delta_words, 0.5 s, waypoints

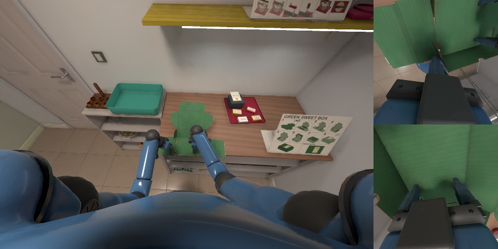R 60 860 378, 1 100 0, 6 0 100, 85. L -118 812 330, 31 95 3, 87 -27 -41, 0. Base. Camera 1735, 0 83 55, 100 0 0

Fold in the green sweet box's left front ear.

R down 8 tipaway 0 close 1 L right 50 down 7 tipaway 0 open 1 B500500500
